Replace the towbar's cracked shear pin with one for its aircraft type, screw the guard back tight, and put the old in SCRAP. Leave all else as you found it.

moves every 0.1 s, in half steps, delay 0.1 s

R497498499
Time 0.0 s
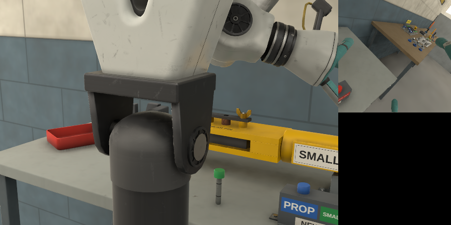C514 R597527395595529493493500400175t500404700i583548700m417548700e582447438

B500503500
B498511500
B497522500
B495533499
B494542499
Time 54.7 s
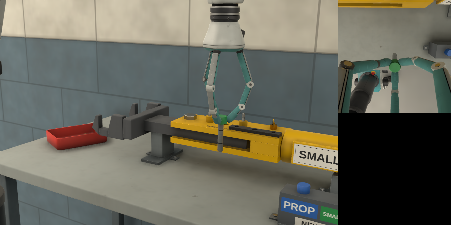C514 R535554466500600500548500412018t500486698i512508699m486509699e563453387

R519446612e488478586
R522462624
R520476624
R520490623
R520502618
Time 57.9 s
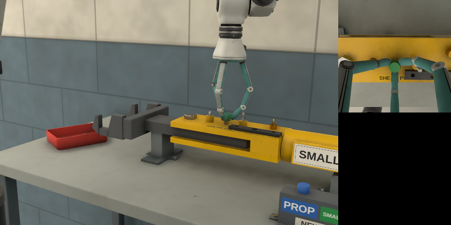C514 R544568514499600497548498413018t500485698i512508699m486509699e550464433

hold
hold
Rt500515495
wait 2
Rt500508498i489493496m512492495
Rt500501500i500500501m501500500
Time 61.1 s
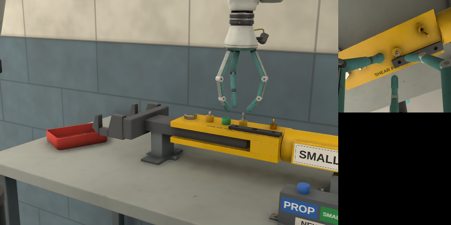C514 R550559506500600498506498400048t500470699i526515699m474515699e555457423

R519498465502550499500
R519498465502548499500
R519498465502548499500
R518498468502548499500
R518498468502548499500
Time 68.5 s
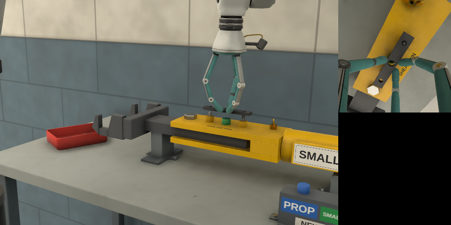C514 R543562513498600502448500415021t500477699i512509697m490508698e553458428

R495502494
R498504496
R500506500m503493497
R499506503
R499504503
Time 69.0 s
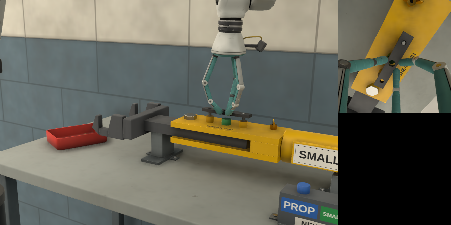C514 R543563512498600502448500415021t500477699i512509698m491509698e553459428

R497504499
R496504495
R495506498
R496506500
R497506499
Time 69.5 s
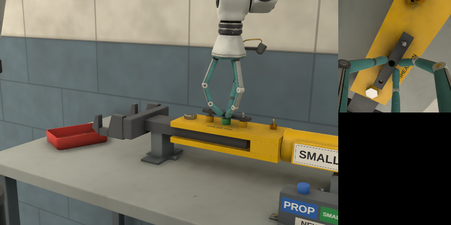C514 R543565512498600502448500415021t500477699i511509698m491509697e553460428

R497504499
R497502499
Ri497495498m503493499
hold
hold
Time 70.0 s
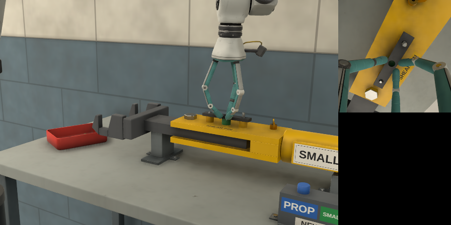C514 R543566512498600502448500415021t500477699i511509698m491509698e552461428

Rt500504499i499498499m501496499
Rt500501500i500500501m500500499
Rt500499500i501500500m499501499
Rt500498500i502501500m498501500
Rt500498500i502501500
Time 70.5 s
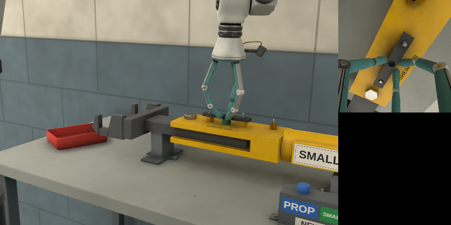C514 R543566512498600502448500415023t500476700i511510698m490510698e552461428

Rt500497500i503501500m497501500
Rt500497500i503501500m497501500
Rt500499499i505502500m495502500
Rt500502500i506502501m493502501
Rt500502500i506501501m493502501
Ri504501501m495501501
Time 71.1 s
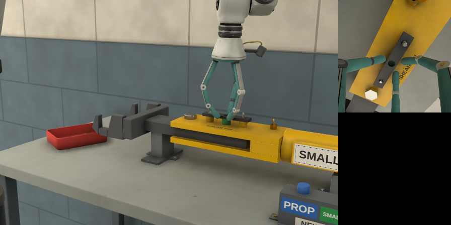C514 R543566512498600502448500415033t500473699i518512698m484512698e552461428

Rm497500501
Ri501500501
Ri501500501
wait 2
R497486499t500497500i502501500m497501500
R499472498
R509458496500502500500t500498500
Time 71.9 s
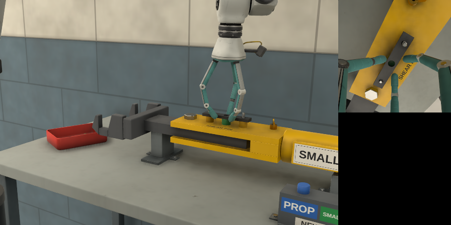C514 R543566512498600502448500415040t500474699i523513700m478513699e552461428

R525452491500504500500i499499500m501500500
R557462481499510498500t500505499i493496498m507497498
R585476471497514499500t500502500i499499500m502499500
R609490465498516496500t500504499i496498499m504498499
R619498462498518496500t500499501i503502501m497501501e513508470
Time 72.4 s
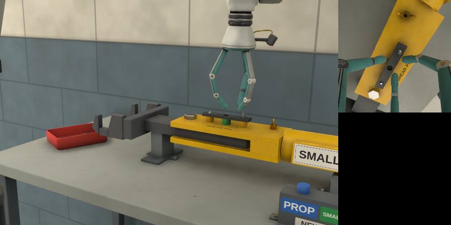C514 R551559510498600501444500417035t500475699i520511699m480512698e554458424

R605502464498516496500e510508478
R584500471499512498500
R551498482499508498500
hold
hold
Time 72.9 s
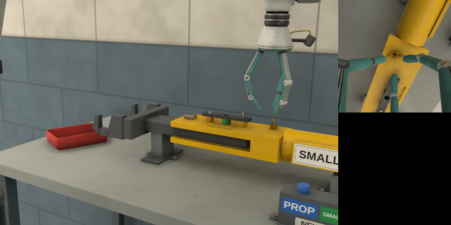C514 R571559504500600500436500423040t500474700i523513700m477513699e557459419

hold
hold
hold
R498512501t500502500i499499500m501500500
R498528501500502500500t500506498i493496498m506497498
R499546498t500503500i498499500m502499500
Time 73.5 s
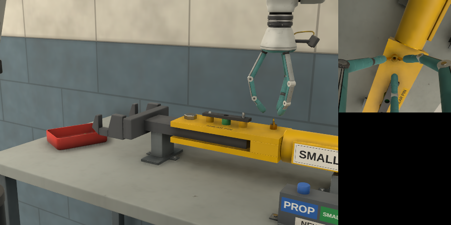C514 R572560503500600500435500424039t500475700i522513699m478513699e557459419

R497552499500504500500t500503500i498499500m502499500
R497542499t500505499i494497499m506497499
R497530499t500499500i501500500m500500501
hold
hold
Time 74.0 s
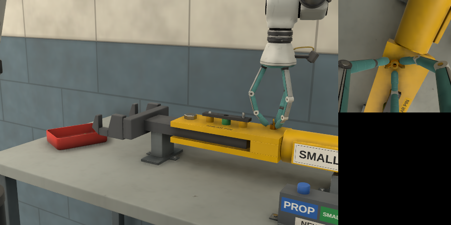C514 R573569503500600500434500425028t500479699i517510699m483510699e556464421

hold
R496498500t500502500i498499501m503498500
Rt500505500i497498501m505497500
Ri496498500
Rt500505500i495497500m505497500
Rt500505500i495497500m505497500
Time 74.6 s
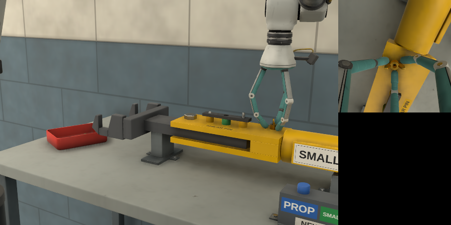C514 R573570504500600500434500425025t500481699i517509700m485509700e556465421

Rt500505500i495498500m505497500
Rt500505500i495498500m505497500
Rt500499500i494497499m501500499
hold
Rt500504499i495498498m506496498
